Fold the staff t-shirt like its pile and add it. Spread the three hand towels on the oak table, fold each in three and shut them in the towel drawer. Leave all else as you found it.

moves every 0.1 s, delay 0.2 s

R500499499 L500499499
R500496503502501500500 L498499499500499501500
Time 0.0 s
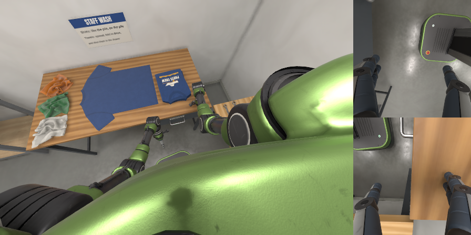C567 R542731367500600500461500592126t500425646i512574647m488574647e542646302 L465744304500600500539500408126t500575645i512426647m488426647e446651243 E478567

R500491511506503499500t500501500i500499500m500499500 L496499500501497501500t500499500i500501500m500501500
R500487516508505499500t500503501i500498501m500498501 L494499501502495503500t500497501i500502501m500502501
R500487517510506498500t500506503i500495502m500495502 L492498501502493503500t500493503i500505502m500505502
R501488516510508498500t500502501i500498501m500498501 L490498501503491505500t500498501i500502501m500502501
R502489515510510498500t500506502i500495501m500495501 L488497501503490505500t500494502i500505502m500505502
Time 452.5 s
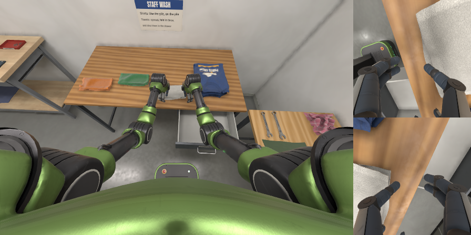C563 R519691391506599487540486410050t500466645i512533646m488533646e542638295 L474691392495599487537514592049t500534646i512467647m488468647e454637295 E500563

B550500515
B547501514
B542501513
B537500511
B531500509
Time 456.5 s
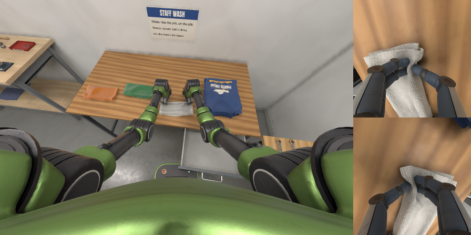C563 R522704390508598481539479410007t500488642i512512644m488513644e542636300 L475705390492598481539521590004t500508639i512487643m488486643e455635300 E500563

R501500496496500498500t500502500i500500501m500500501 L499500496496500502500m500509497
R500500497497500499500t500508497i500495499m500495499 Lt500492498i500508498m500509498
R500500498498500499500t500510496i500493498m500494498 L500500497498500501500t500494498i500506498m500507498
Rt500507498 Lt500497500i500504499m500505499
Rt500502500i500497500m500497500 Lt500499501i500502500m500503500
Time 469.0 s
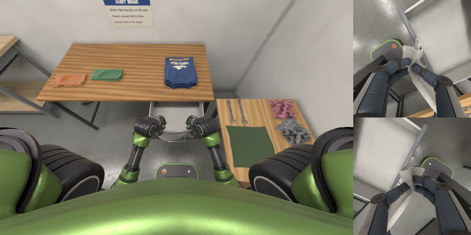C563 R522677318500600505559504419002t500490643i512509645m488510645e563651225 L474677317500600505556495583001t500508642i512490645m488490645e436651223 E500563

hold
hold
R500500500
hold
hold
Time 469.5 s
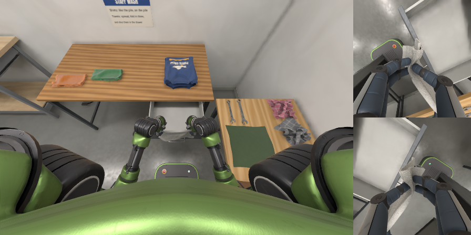C563 R522676318500600505559504419002t500490643i512509645m488510645e563651226 L474677317500600505556495583001t500508642i512490645m488490645e436651223 E500563

hold
hold
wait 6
R501501496 L500501496
R501503493500499500500 L500503493
R502505489 L500505489500501500500
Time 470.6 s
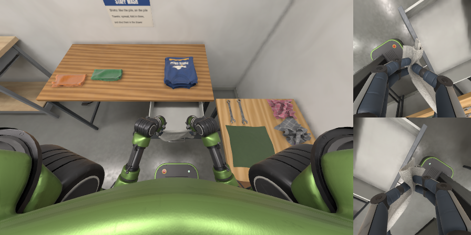C563 R521676318500600505559504419002t500490643i512509645m488510645e563651226 L474677317500600505556495583001t500508642i512490645m488490645e435651223 E500563

R502506487500498500500 L501506487
R502508486 L501509486499502500500
R502511486499498500500 L501511486
R502514489499498500500 L501514489499502501500
R501517493499498500500 L500516492499502501500
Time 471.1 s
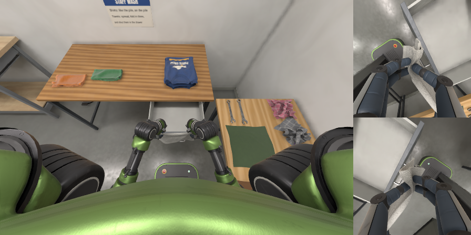C563 R522679314500600505560504420002t500490643i512509645m488510645e565650222 L474679313500600505557496582001t500508642i512490645m488490645e433650220 E500563

R501521497 L500521496
R500524500 L500525499
R500527502 L500528502
R500528505 L499528505500499500500
R501527511500501500500 L499527511
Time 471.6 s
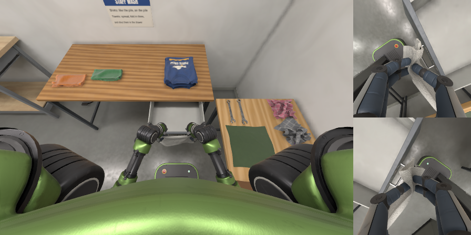C563 R522687312500600504562503421002t500490643i512509645m488510645e567649218 L474687311499600504559497581001t500508642i512490645m488490645e431649217 E500563

R501525517500502500500 L499525517500498500500
R500522523500503500500 L499522523500497500500
R500519527500503501500 L499519526500497500500
R500516529501504501500 L499516529501497499500
R500513530501504500500 L499514530501497499500
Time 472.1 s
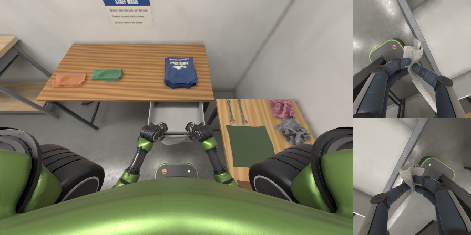C563 R522698317500600503560502420002t500490643i512509645m488511645e565650221 L474698317499600503556498583001t500508642i512490645m488490645e433650219 E500563

R500511530501504500500 L499512530501496500500
R500510530500503500500 L499510530500496500500
R500510531500503500500 L500510531500496500500
R500510531500504500500 L499510531500497500500
R500511530 L499512530500497500500
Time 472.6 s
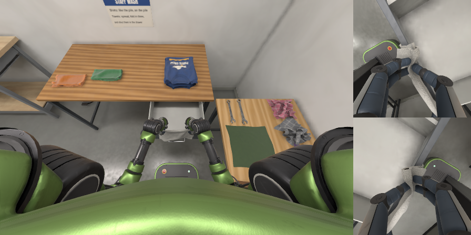C563 R522703328500600503556503417002t500490643i512509645m488510645e560652230 L474703328500600504553497585001t500508642i512490645m488490645e438652229 E500563

R500513529500503500500 L499513529500497500500
R500515528500503500500 L500515527500497500500
R500516527500503500500 L499516527500497500500
R500517526500503501500m500484493 L499517526500497500500
R500518525500503501500 L499518525500497500500
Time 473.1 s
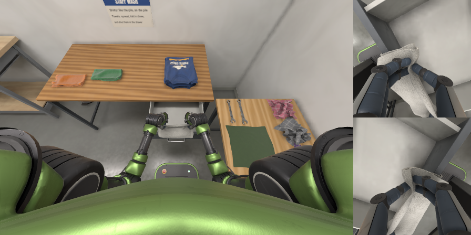C563 R522709342500600503552502414002t500490643i512509645m488510645e556654241 L474709341500600503548498588001t500508642i512490645m488490645e442654240 E500563

R500519524 L500519523
R500520522499502500500 L500520522499498500500
R500522520 L500522520
R500524519 L499524519
R500525517499501500500 L499525518499499500500
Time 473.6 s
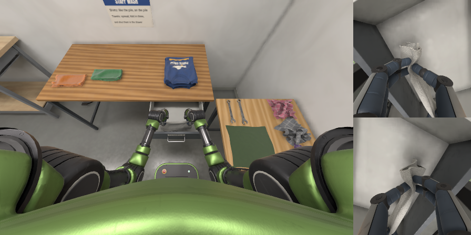C563 R521717352500600501549501413002t500490643i512508645m488510645e553654252 L474717351499600501545499589001t500508642i512490645m488490645e445654250 E500563

R500525517 L499525517
R500524516500502500500 L500525515500498500500
R501524514 L500524513
R501522512 L500522512
R500520511 L499520511
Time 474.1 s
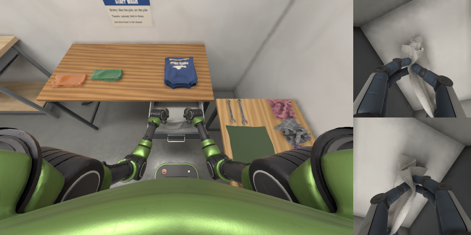C563 R521728360500600500547500412002t500490643i512508645m488510645e550653261 L473728359499600500544500590001t500508642i512490645m488490645e447653259 E500563

R500518509500501500500 L499518510500499500500
R500516508 L499516508
R501515506 L500514507
R500512506 L500512505
R500510504 L500510505
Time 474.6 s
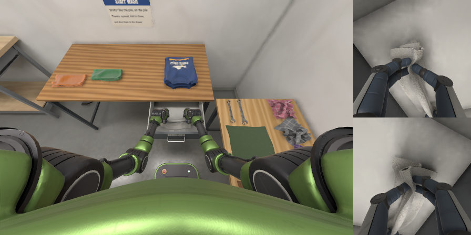C563 R521736364500600500546500411002t500490643i512508645m488510645e549651269 L473736363499600500543500590001t500508642i512490645m488490645e449651267 E500563

R500508503 L499509503
R500505502
hold
hold
hold
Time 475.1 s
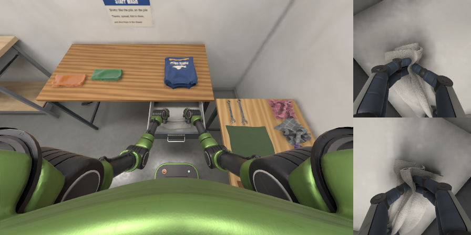C563 R521740366500600500546500411002t500490643i512508645m488510645e548650273 L473740365499600500543500590001t500508642i512490645m488490645e449650271 E500563

R501497498 L500497498
R501493498 L500494498
R500490497 L500490497
R500487496 L500487497
R500484496 L500484496
R500482496 L500482496
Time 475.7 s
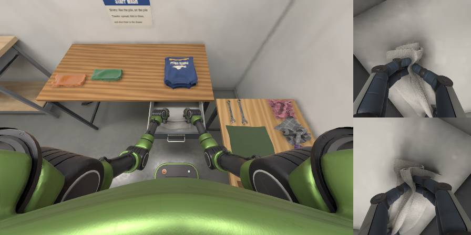C563 R521738365500600500546500411002t500490643i512508645m488510645e548650272 L473738364500600500542500591001t500508642i512490645m488490645e449650270 E500563

R500480495 L500480495
R500479494 L500479494
R500477494 L500477494
R500475493 L500475493
R500473492 L501472493
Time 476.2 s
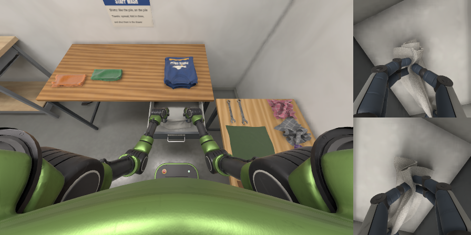C563 R521731364500600500546500411002t500490643i512508645m488510645e549651267 L473731363500600500543500591001t500508642i512490645m488489645e448651266 E500563

R500470492 L501470492
R500468492 L500468491
R500466491500499500500 L500466491500501500500
R500463491 L500464490
R500462489500498500500 L500462489500502500500
